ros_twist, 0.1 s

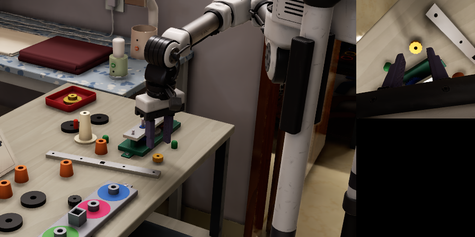R 505 126 59, 1 1 -100, 14 99 1, 38. Base. Camera -397 1015 716, 62 -66 -43, -71 -70 4

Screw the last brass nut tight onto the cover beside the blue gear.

twist: {linear: {x: -0.001, y: 0.000, z: -0.038}, angular: {x: -0.01, y: -0.01, z: 0.19}}
gripper: {position: 0.038}
cmd_vel: {linear: {x: 0.000, y: 0.000}, angular: {z: 0.00}}
